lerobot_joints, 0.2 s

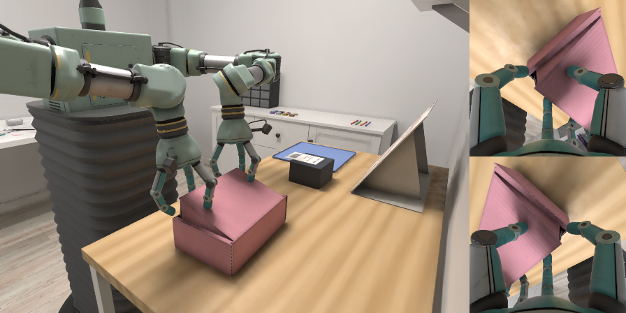R joints 93 30 -103 113 -127 87 51, 475 -87 107, 16 8 -98, -97 -16 -17, 69, tips 0 -44 145, 36 21 144, -37 21 145. L joints 89 31 -97 114 -131 94 50, 471 92 107, 16 -7 -98, 98 -12 17, 69, tips 0 43 145, 37 -21 144, -36 -21 144. Torso joints 362. Base. Camera 862 -453 396, -56 76 -33, 80 60 1
{"right_j1.pos": 93.1, "right_j2.pos": 29.7, "right_j3.pos": -102.7, "right_j4.pos": 113.4, "right_j5.pos": -126.8, "right_j6.pos": 87.4, "right_j7.pos": 50.9, "right_grip.pos": 49, "right_thumb_x.pos": 0.0, "right_thumb_y.pos": -43.6, "right_thumb_z.pos": 144.6, "right_index_x.pos": 36.2, "right_index_y.pos": 21.2, "right_index_z.pos": 143.8, "right_middle_x.pos": -37.0, "right_middle_y.pos": 20.6, "right_middle_z.pos": 145.3, "left_j1.pos": 88.8, "left_j2.pos": 31.1, "left_j3.pos": -96.9, "left_j4.pos": 114.5, "left_j5.pos": -131.4, "left_j6.pos": 94.0, "left_j7.pos": 49.7, "left_grip.pos": 48, "left_thumb_x.pos": 0.0, "left_thumb_y.pos": 43.1, "left_thumb_z.pos": 144.7, "left_index_x.pos": 36.5, "left_index_y.pos": -20.8, "left_index_z.pos": 143.6, "left_middle_x.pos": -36.4, "left_middle_y.pos": -21.3, "left_middle_z.pos": 144.3, "t1.pos": 361.6, "forward.pos": 0.0, "left.pos": 0.0, "turn_left.pos": 0.0}

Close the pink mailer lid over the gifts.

{"right_j1.pos": 91.8, "right_j2.pos": 30.4, "right_j3.pos": -100.3, "right_j4.pos": 110.2, "right_j5.pos": -119.7, "right_j6.pos": 87.6, "right_j7.pos": 47.7, "right_grip.pos": 51, "right_thumb_x.pos": 0.0, "right_thumb_y.pos": -44.4, "right_thumb_z.pos": 147.9, "right_index_x.pos": 37.7, "right_index_y.pos": 22.1, "right_index_z.pos": 147.1, "right_middle_x.pos": -38.9, "right_middle_y.pos": 22.3, "right_middle_z.pos": 147.8, "left_j1.pos": 87.5, "left_j2.pos": 31.5, "left_j3.pos": -94.5, "left_j4.pos": 111.3, "left_j5.pos": -124.8, "left_j6.pos": 94.3, "left_j7.pos": 47.4, "left_grip.pos": 51, "left_thumb_x.pos": 0.0, "left_thumb_y.pos": 43.1, "left_thumb_z.pos": 148.7, "left_index_x.pos": 38.2, "left_index_y.pos": -22.3, "left_index_z.pos": 147.0, "left_middle_x.pos": -38.2, "left_middle_y.pos": -22.1, "left_middle_z.pos": 146.9, "t1.pos": 361.5, "forward.pos": -0.1, "left.pos": 0.0, "turn_left.pos": 0.0}
